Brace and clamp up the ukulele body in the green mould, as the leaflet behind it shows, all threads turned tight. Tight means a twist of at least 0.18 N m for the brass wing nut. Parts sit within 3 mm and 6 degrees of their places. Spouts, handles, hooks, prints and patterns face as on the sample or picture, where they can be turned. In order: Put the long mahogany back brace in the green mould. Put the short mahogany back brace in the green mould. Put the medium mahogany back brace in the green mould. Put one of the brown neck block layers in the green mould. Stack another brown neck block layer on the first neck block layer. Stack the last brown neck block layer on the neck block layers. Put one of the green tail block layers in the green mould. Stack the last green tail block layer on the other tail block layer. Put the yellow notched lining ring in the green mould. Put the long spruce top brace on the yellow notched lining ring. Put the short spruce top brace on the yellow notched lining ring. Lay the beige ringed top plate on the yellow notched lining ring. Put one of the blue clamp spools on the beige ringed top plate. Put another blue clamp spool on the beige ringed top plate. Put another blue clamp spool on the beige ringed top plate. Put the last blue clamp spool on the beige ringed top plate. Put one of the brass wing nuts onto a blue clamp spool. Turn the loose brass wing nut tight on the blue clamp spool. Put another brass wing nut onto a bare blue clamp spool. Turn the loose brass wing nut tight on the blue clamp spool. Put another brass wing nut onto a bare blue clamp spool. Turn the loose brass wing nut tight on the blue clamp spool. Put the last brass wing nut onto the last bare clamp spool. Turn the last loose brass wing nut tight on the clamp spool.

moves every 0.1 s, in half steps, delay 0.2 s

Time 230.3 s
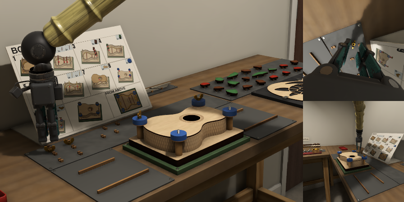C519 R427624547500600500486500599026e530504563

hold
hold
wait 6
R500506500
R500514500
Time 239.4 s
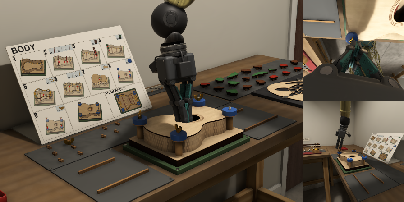C519 R517604522513596475589500546000e572450564

R504510500484500492500
R503520495
R509514480
R513506468
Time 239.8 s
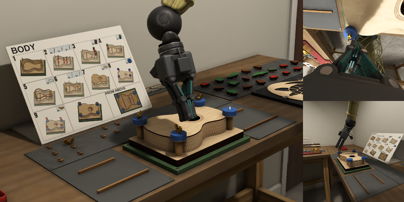C519 R519604523521588458589501546000e575461582

R494500471
R470500479
R455500479
R450500479
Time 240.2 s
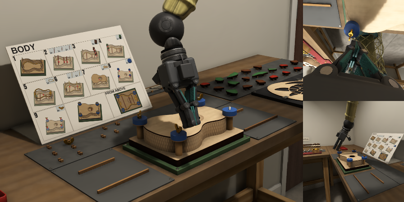C519 R520606517521588458589501546000e572461580

R462500500e483514499
R476500526e501512516
R491502538e508508520
R499502535e512504517
